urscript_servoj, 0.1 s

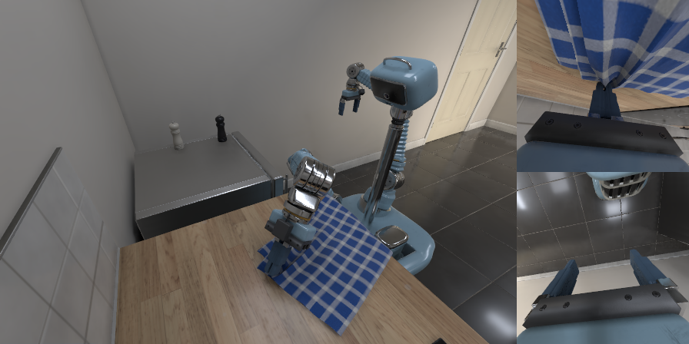R joints -12 12 16 63 -23 114 21, 424 -201 932, 0 0 -100, 0 100 0, 94. L joints 112 12 -57 52 56 83 -36, -292 661 937, -23 56 -79, -92 -38 0, 2. Torso joints 237. Camera -575 806 1405, 77 -33 -55, -41 -91 -4
servoj([-0.2074, 0.2062, 0.2877, 1.0993, -0.3993, 1.9872, 0.3588]) # right
rq_move(0) # right
servoj([1.9464, 0.2152, -1.0006, 0.9027, 0.9816, 1.4508, -0.6349]) # left
rq_move(248) # left
set_torso([0.237])

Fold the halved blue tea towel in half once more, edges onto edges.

servoj([1.9267, 0.1758, -1.0014, 0.9126, 0.9549, 1.4725, -0.6449]) # left
rq_move(243) # left
